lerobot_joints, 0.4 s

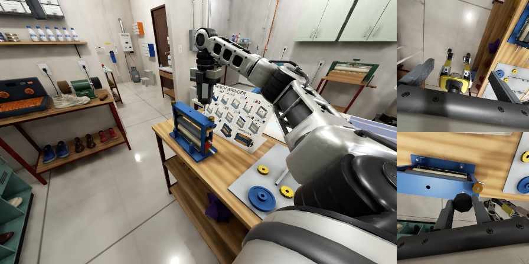R joints 101 54 -78 64 87 -111 82, 504 -423 293, 0 0 -100, -95 -32 0, 36. L joints 151 -5 -127 43 -22 113 -139, 404 15 531, 0 0 -100, 0 -100 0, 110. Torso joints 465. Base. Head -40 34. Camera 108 -57 496, 63 -53 -56, -64 -77 0
{"right_j1.pos": 100.9, "right_j2.pos": 54.2, "right_j3.pos": -78.3, "right_j4.pos": 64.5, "right_j5.pos": 87.1, "right_j6.pos": -111.4, "right_j7.pos": 82.0, "right_grip.pos": 33, "left_j1.pos": 150.7, "left_j2.pos": -5.0, "left_j3.pos": -126.9, "left_j4.pos": 43.1, "left_j5.pos": -22.0, "left_j6.pos": 113.0, "left_j7.pos": -138.6, "left_grip.pos": 100, "t1.pos": 464.9, "forward.pos": 0.0, "left.pos": 0.0, "turn_left.pos": 0.0, "pan.pos": -40.0, "tilt.pos": 34.4}

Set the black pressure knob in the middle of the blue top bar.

{"right_j1.pos": 101.0, "right_j2.pos": 54.4, "right_j3.pos": -78.2, "right_j4.pos": 64.9, "right_j5.pos": 87.2, "right_j6.pos": -111.4, "right_j7.pos": 82.2, "right_grip.pos": 27, "left_j1.pos": 151.0, "left_j2.pos": -4.8, "left_j3.pos": -126.9, "left_j4.pos": 43.6, "left_j5.pos": -22.0, "left_j6.pos": 112.8, "left_j7.pos": -138.4, "left_grip.pos": 100, "t1.pos": 464.9, "forward.pos": 66.6, "left.pos": 0.0, "turn_left.pos": 0.0, "pan.pos": -39.9, "tilt.pos": 34.4}
